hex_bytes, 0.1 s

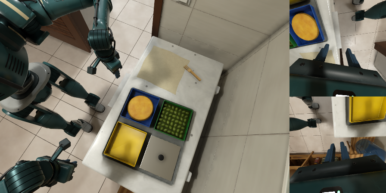R -273 579 -87, 0 100 0, 97 0 -24, 18. L -138 580 305, 0 100 -1, -69 1 72, 55. Base. Camera 779, 2 95 30, 100 -2 0

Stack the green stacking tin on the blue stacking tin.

77586087181D7F6945D69800800800800800800807800800800
